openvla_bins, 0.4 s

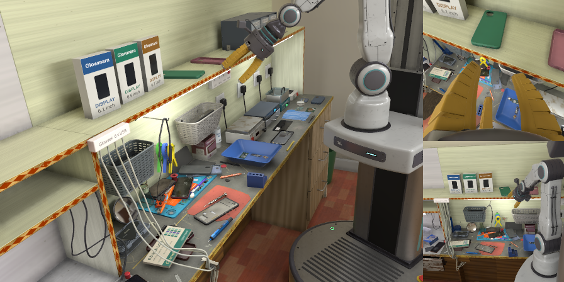R 65 -227 1233, -69 62 37, -10 -59 80, 66. Camera 682, -8 -91 -40

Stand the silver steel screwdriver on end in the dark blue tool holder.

119 151 53 142 90 49 63
